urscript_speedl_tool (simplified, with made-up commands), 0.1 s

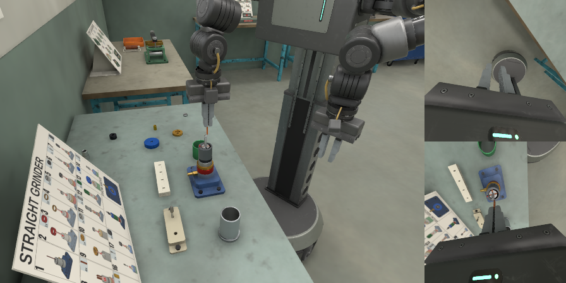R -5 373 661, 0 100 0, 97 0 24, 2. L 321 426 581, 0 100 0, -72 0 69, 17. Base. Camera 607, 1 55 83, 100 -2 0

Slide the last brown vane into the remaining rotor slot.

right: speedl(in_tool([-0.018, -0.022, 0.030, 0.00, 0.00, 0.00]), a=5)
right: rq_move(255)
left: speedl(in_tool([0.000, 0.000, 0.000, 0.00, 0.00, 0.00]), a=5)
left: rq_move(215)
set_base([0.000, 0.000, 0.00])
